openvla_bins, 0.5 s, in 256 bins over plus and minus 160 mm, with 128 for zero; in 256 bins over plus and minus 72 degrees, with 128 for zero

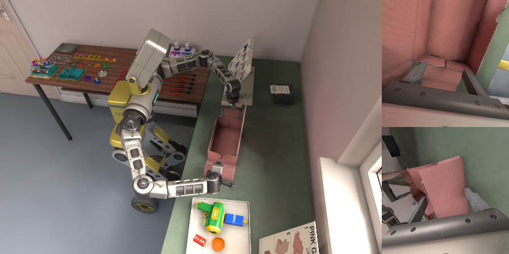R 141 215 1312, 24 -15 96, -13 97 19, 90. L 227 -57 1489, 3 74 67, -96 -16 21, 86. Base. Camera 1942, -5 -66 -75

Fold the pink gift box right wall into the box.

129 123 127 122 127 129 175 128 128 128 128 128 128 200 128 128 128
